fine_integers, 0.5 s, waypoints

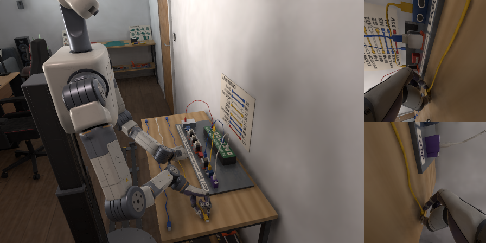R 431 -250 12, 9 -70 -71, 99 10 3, 2, tips 14 35 124, 15 60 125, 7 43 72, -9 40 63, -21 39 57. L 404 156 13, -2 71 -71, -100 -7 -3, 4, tips 14 -33 124, 16 -59 125, 6 -43 72, -10 -40 64, -21 -39 58. Base. Camera 214 -924 850, 17 86 -48, 98 -22 -4
43062,-24994,1224,16601,18178,-6561,244,1378,3450,12390,1547,6040,12502,656,4348,7160,-948,3988,6331,-2089,3915,5688,40369,15625,1275,-18301,16857,7232,376,1402,-3253,12392,1611,-5915,12522,636,-4342,7244,-991,-4049,6386,-2099,-3917,5750,0,0,0

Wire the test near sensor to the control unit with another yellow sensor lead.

43046,-24197,4052,16680,18163,-6506,0,1589,4431,12099,1760,5012,12189,664,4365,6576,-943,3999,5814,-2068,3959,5366,40324,14856,3867,-18390,16797,7191,0,1763,-5432,11610,1963,-3759,11583,636,-4342,6663,-985,-4040,5956,-2073,-3919,5400,-1,21,-2
